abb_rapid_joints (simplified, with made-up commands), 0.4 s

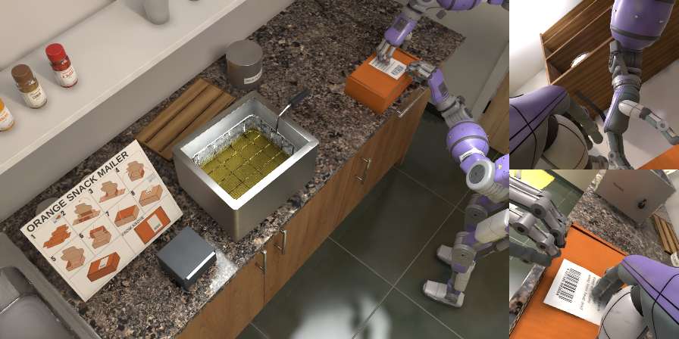R joints 80 35 -73 66 93 -66 -43, 552 -160 1011, -4 -12 -99, 39 91 -12, 74, tips 15 3 124, 21 91 125, 3 93 125, -13 92 121. L joints 32 8 -71 79 -103 -63 119, 476 -96 1030, 97 -21 -14, -14 3 -99, 16, tips 15 -31 125, 21 -62 125, 4 -62 125, -13 -62 121. Torso joints 536. Base. Camera 350 1197 2234, 27 -48 -83, -88 -48 -1
T_ROB_R: MoveAbsJ [79.5,35.4,-73.3,66.0,93.3,-65.7,-42.9], v10, fine, tool0;
T_ROB_R: g_MoveTo 74.4;
T_ROB_R: Set_thumb [14.9,2.5,124.3];
T_ROB_R: Set_index [21.1,90.5,125.3];
T_ROB_R: Set_middle [3.0,93.2,125.3];
T_ROB_R: Set_ring [-12.9,91.8,121.5];
T_ROB_L: MoveAbsJ [32.3,8.1,-70.9,78.5,-103.4,-63.3,119.2], v10, fine, tool0;
T_ROB_L: g_MoveTo 16.1;
T_ROB_L: Set_thumb [15.1,-30.9,124.5];
T_ROB_L: Set_index [21.0,-61.6,125.0];
T_ROB_L: Set_middle [3.8,-62.3,125.2];
T_ROB_L: Set_ring [-12.6,-62.3,121.4];
Set_torso [536.3];
Set_base [0.0,0.0,0.0];

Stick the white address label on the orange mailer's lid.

T_ROB_R: MoveAbsJ [78.2,40.3,-74.8,77.8,91.2,-64.3,-35.5], v150, fine, tool0;
T_ROB_R: g_MoveTo 74.9;
T_ROB_R: Set_thumb [14.9,3.4,123.9];
T_ROB_R: Set_index [21.0,90.4,125.3];
T_ROB_R: Set_middle [4.8,94.0,126.4];
T_ROB_R: Set_ring [-12.9,92.2,121.5];
T_ROB_L: MoveAbsJ [29.8,11.8,-69.5,86.8,-99.7,-60.4,113.8], v100, fine, tool0;
T_ROB_L: g_MoveTo 15.9;
T_ROB_L: Set_thumb [14.8,-31.6,124.4];
T_ROB_L: Set_index [21.1,-61.5,124.9];
T_ROB_L: Set_middle [3.9,-62.4,125.2];
T_ROB_L: Set_ring [-12.6,-62.4,121.4];
Set_base [-0.1,-0.1,0.0];
